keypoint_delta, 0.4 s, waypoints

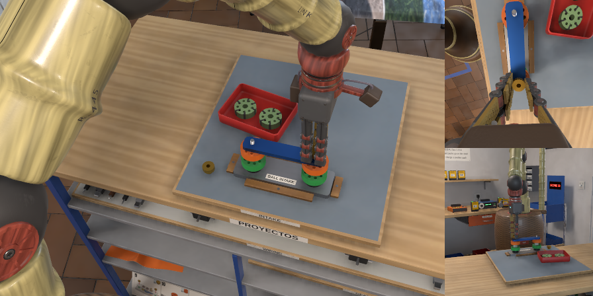R 105 738 579, 0 100 0, 36 0 93, 23. Camera 868, -7 78 62, 100 9 0

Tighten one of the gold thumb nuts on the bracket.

R500501499478499533521499468
